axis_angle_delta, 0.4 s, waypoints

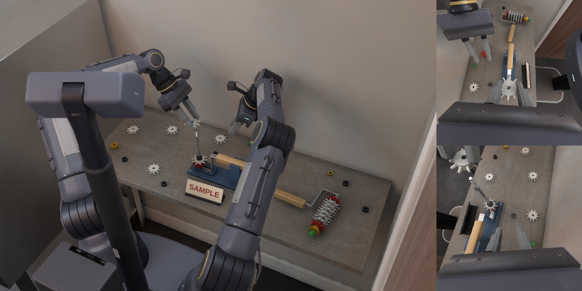R 605 48 156, -15 48 -86, 95 30 0, 31. L 512 146 230, 0 -56 -83, -100 1 0, 31. Base. Camera -430 -478 1192, 63 36 -69, 46 -89 -4

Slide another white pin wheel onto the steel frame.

right position: 0.0 0.0 0.0; rotation: -0.39 -0.78 -0.48 0.1
left position: -0.2 -1.2 -1.3; rotation: -0.99 0.02 0.13 0.8; gripper: 0.0
base: 0.0 0.0 0.0
